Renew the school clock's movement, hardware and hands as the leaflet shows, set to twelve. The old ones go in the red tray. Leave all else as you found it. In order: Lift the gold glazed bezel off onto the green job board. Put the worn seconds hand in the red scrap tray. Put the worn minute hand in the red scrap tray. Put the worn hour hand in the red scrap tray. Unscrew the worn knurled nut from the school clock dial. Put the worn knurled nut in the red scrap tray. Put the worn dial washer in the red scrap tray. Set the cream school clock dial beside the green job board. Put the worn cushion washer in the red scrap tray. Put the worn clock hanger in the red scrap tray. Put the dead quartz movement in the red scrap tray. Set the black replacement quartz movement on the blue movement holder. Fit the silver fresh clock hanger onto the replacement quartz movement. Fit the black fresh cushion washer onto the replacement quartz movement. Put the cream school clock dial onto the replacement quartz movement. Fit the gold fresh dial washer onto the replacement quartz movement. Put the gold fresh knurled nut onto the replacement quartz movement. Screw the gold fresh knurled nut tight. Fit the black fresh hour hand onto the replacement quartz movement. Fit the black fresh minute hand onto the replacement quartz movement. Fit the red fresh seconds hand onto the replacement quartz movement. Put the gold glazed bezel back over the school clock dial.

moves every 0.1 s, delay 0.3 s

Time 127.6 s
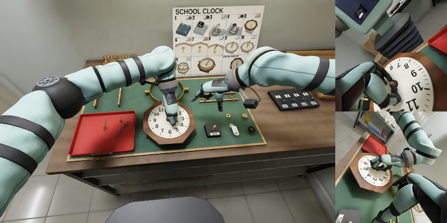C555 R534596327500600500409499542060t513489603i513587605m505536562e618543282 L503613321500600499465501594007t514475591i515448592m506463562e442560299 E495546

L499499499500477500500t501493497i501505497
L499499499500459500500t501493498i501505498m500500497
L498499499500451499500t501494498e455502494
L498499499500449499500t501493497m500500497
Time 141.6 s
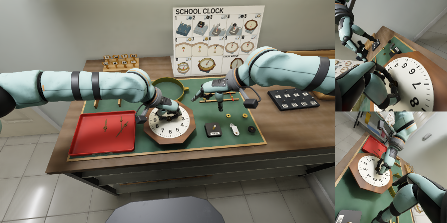C555 R534596327500600500409499541060t513489603i513587605m505536562e619543282 L503613322500600500404500471006t514474590i516450592m506463554e413553295 E495546

L499498500500473500500
L500499500501473500500
L500498499501473500500
L499498499501479499500
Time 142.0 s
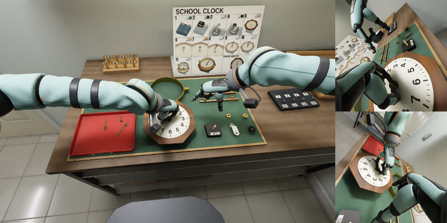C555 R534596327500600500409499541060t513489603i513587605m505536562e619543282 L503612322500600500425501434006t514474590i515450591m506462553e413553295 E495546

hold
hold
L500499499500500501500
L500497499t501492497i501506497
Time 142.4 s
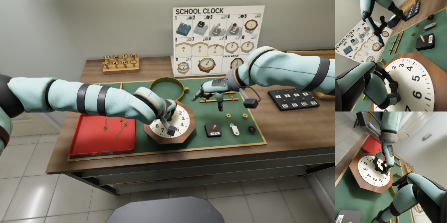C555 R534596327500600500409499541060t513489603i513587605m505536562e618543282 L503612322501600501451502413006t515474590i515450591m506462553e417555296 E495546

L500495499t501493497i501505497
Lt501494497i501504497
L499498499i501504498
Lt501495498
